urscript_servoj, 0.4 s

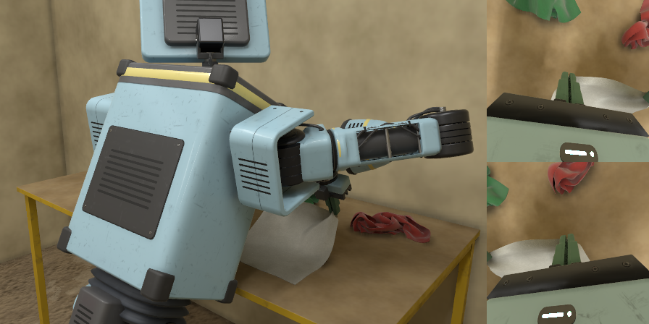R joints 129 49 -114 144 54 -78 -78, 406 -187 915, 47 0 -88, -1 -100 -1, 3. L joints 123 11 -103 123 63 -87 -66, 411 -5 915, 47 -1 -88, -1 -100 1, 2. Torso joints 409. Base. Camera -677 -756 1366, 74 62 -26, 64 -77 1
servoj([2.2564, 0.8524, -1.9936, 2.5093, 0.9507, -1.3666, -1.3684]) # right
rq_move(249) # right
servoj([2.1421, 0.1917, -1.8010, 2.1401, 1.0961, -1.5183, -1.1476]) # left
rq_move(250) # left
set_torso([0.409])
set_base([0.000, 0.000, 0.0000])

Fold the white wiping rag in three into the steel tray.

servoj([2.4406, 0.8355, -1.8703, 2.4881, 1.2000, -1.4059, -1.4324]) # right
rq_move(243) # right
servoj([2.2875, 0.2498, -1.6781, 2.1627, 1.2451, -1.5703, -1.2258]) # left
rq_move(255) # left
set_torso([0.408])
